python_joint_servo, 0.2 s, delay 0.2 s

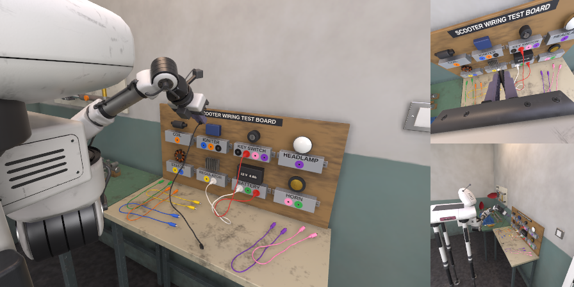R joints -64 93 48 130 -73 -97 -58, 702 21 421, 77 -1 -63, -1 -100 0, 11. Torso joints 631. Base. Camera 84 -361 563, 84 44 -30, 47 -88 3
arm.servo_j([-1.116, 1.617, 0.841, 2.260, -1.273, -1.695, -1.009])
arm.gripper.move(0.011)
torso.move(0.631)
base.move(0.000, 0.000, 0.000)

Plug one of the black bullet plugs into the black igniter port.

arm.servo_j([-1.077, 1.554, 1.027, 2.086, -1.254, -1.648, -0.891])
arm.gripper.move(0.000)
torso.move(0.632)
